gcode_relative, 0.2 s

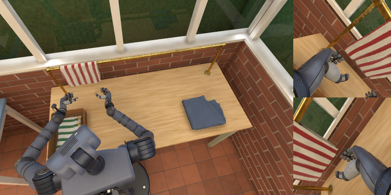R 650 -53 156, 73 68 -12, 65 -73 -22, 50, tips 15 14 124, 21 79 125, 4 80 125, -13 80 122, -27 82 110. L 670 142 156, 48 -85 -20, -83 -52 21, 50, tips 15 -14 125, 21 -79 126, 4 -80 125, -13 -79 122, -27 -82 110. Base. Camera -104 -151 1273, 46 -19 -87, -32 -95 3

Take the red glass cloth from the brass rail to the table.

T1 G91 G1 X19.3 Y-0.6 Z-10.7 A1.7 B-0.6 C1.0 S49.7
T2 G91 G1 X19.5 Y-1.6 Z-11.0 A-1.4 B0.4 C-0.8 S50.2
